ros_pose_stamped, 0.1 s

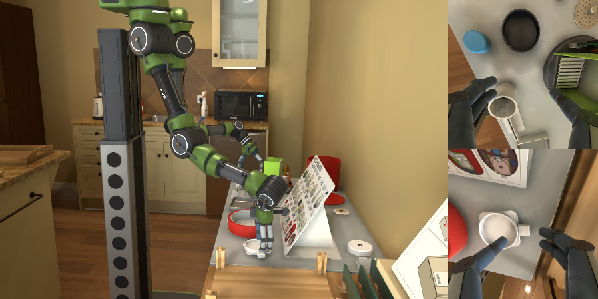R 481 -371 62, -3 10 -99, 28 -96 -10, 51, tips 0 -35 145, 12 33 146, -12 34 147. L 426 391 91, 9 -3 -100, 94 -33 10, 87, tips 0 52 145, 12 -51 147, -12 -51 147. Base. Camera 461 -1544 656, -9 97 -23, 100 9 1
right_pose: {position: {x: 0.4815, y: -0.3707, z: 0.0615}, orientation: {x: -0.989, y: -0.140, z: 0.007, w: 0.052}}
right_gripper: {position: 0.0507}
right_thumb: {thumb_x: 0.0000, thumb_y: -0.0346, thumb_z: 0.1453}
right_index: {index_x: 0.0115, index_y: 0.0329, index_z: 0.1463}
right_middle: {middle_x: -0.0115, middle_y: 0.0336, middle_z: 0.1470}
left_pose: {position: {x: 0.4262, y: 0.3905, z: 0.0910}, orientation: {x: 0.815, y: 0.578, z: 0.029, w: 0.040}}
left_gripper: {position: 0.0865}
left_thumb: {thumb_x: 0.0000, thumb_y: 0.0525, thumb_z: 0.1453}
left_index: {index_x: 0.0115, index_y: -0.0510, index_z: 0.1468}
left_middle: {middle_x: -0.0115, middle_y: -0.0512, middle_z: 0.1466}
base: {forward: 0.0000, left: 0.0000, turn_left: 0.000}

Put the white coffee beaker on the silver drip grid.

right_pose: {position: {x: 0.4814, y: -0.3708, z: 0.0615}, orientation: {x: -0.989, y: -0.140, z: 0.007, w: 0.052}}
right_gripper: {position: 0.0509}
right_thumb: {thumb_x: 0.0000, thumb_y: -0.0347, thumb_z: 0.1450}
right_index: {index_x: 0.0115, index_y: 0.0323, index_z: 0.1470}
right_middle: {middle_x: -0.0115, middle_y: 0.0338, middle_z: 0.1471}
left_pose: {position: {x: 0.3893, y: 0.3801, z: 0.1055}, orientation: {x: 0.864, y: 0.501, z: 0.021, w: 0.037}}
left_gripper: {position: 0.0871}
left_thumb: {thumb_x: 0.0000, thumb_y: 0.0529, thumb_z: 0.1451}
left_index: {index_x: 0.0115, index_y: -0.0514, index_z: 0.1468}
left_middle: {middle_x: -0.0115, middle_y: -0.0516, middle_z: 0.1466}
